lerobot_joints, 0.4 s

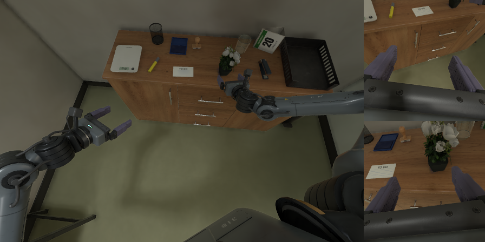R joints 74 79 -121 118 30 -56 -93, 514 -447 970, 83 -33 -44, -37 -93 0, 94. L joints 31 44 -27 118 -60 -13 -114, 507 91 1069, 42 -73 -53, -87 -50 0, 94. Torso joints 464. Base. Camera 210 -26 1571, 32 -17 -93, -46 -89 0
{"right_j1.pos": 74.0, "right_j2.pos": 78.6, "right_j3.pos": -121.5, "right_j4.pos": 118.3, "right_j5.pos": 29.7, "right_j6.pos": -56.4, "right_j7.pos": -93.1, "right_grip.pos": 100, "left_j1.pos": 30.7, "left_j2.pos": 43.9, "left_j3.pos": -27.3, "left_j4.pos": 118.0, "left_j5.pos": -60.1, "left_j6.pos": -13.4, "left_j7.pos": -114.3, "left_grip.pos": 100, "t1.pos": 464.0, "forward.pos": 0.0, "left.pos": 0.0, "turn_left.pos": 0.0}

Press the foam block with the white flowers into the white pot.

{"right_j1.pos": 61.0, "right_j2.pos": 65.0, "right_j3.pos": -123.7, "right_j4.pos": 92.1, "right_j5.pos": 56.8, "right_j6.pos": -45.1, "right_j7.pos": -97.5, "right_grip.pos": 100, "left_j1.pos": 30.8, "left_j2.pos": 43.9, "left_j3.pos": -27.3, "left_j4.pos": 117.9, "left_j5.pos": -60.2, "left_j6.pos": -13.4, "left_j7.pos": -114.3, "left_grip.pos": 100, "t1.pos": 463.7, "forward.pos": 0.0, "left.pos": 0.0, "turn_left.pos": 0.0}
